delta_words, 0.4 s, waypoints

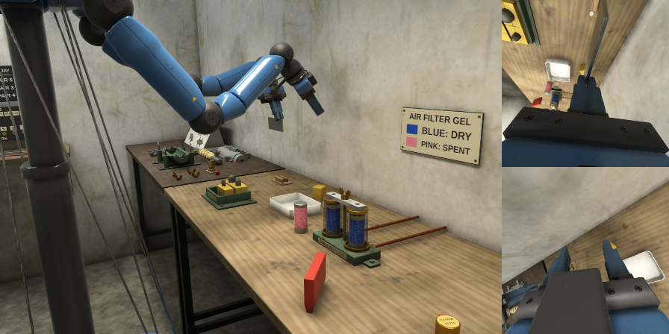R 215 116 1332, 53 77 36, 13 35 -93, 57. L 103 170 1551, 22 90 -38, 91 -5 42, 5. Base. Camera 451, -1 23 97, 100 5 0

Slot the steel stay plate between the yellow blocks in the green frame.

R left 7 down 115 near 11 tipnear 8 ccw 23 tipright 9 close 1 L left 99 down 41 near 103 tipaway 3 ccw 2 tipright 8 close 5 B500500500
